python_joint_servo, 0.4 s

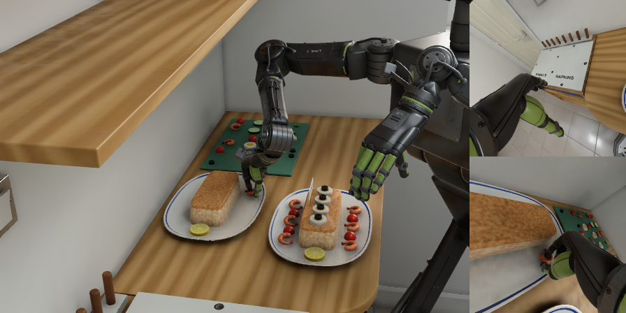R joints 81 64 -112 120 54 -101 154, 350 -379 24, -1 -1 -100, -2 -100 1, 4, tips 15 33 124, 16 59 125, 7 44 69, -10 41 61, -22 40 55. L joints 97 51 -66 125 74 -99 68, 430 178 317, 0 0 -100, -100 0 0, 96, tips 15 12 123, 21 -106 124, 4 -106 125, -13 -107 122, -28 -104 102. Torso joints 433. Base. Camera 1171 916 858, -46 -78 -43, -85 52 -4
right.servo_j([1.415, 1.119, -1.949, 2.103, 0.943, -1.762, 2.692])
right.gripper.move(0.004)
right.move_thumb(0.015, 0.033, 0.124)
right.move_index(0.016, 0.059, 0.125)
right.move_middle(0.007, 0.044, 0.069)
right.move_ring(-0.010, 0.041, 0.061)
right.move_little(-0.022, 0.040, 0.055)
left.servo_j([1.684, 0.898, -1.160, 2.180, 1.292, -1.735, 1.193])
left.gripper.move(0.096)
left.move_thumb(0.015, 0.012, 0.123)
left.move_index(0.021, -0.106, 0.124)
left.move_middle(0.004, -0.106, 0.125)
left.move_ring(-0.013, -0.107, 0.122)
left.move_little(-0.028, -0.104, 0.102)
torso.move(0.433)
base.move(0.000, 0.000, 0.000)

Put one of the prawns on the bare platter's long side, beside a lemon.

right.servo_j([1.415, 1.120, -1.949, 2.104, 0.944, -1.762, 2.693])
right.gripper.move(0.002)
right.move_thumb(0.016, 0.033, 0.124)
right.move_index(0.016, 0.059, 0.126)
right.move_middle(0.006, 0.044, 0.069)
right.move_ring(-0.010, 0.042, 0.061)
